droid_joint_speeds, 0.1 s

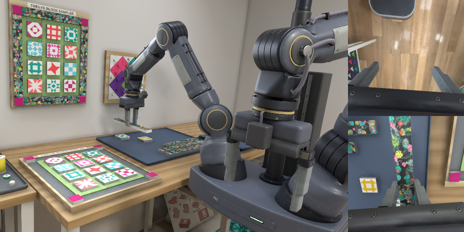R joints 44 18 -51 90 15 59 -11, 90 -645 127, -3 0 -100, 100 6 -3, 31. L joints -16 15 1 100 -20 72 25, 415 162 229, 0 0 -100, 0 100 0, 110. Torso joints 502. Base. Camera 829 351 421, -70 -69 -19, -71 70 9

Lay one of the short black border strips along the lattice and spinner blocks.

[-0.34, 0.12, -0.11, -0.08, 0.04, 0.02, 0.99, 0.77, 0.00, 0.00, 0.00, 0.00, 0.00, 0.00, 0.00, 0.00, 0.000, 0.000, 0.000, 0.00]
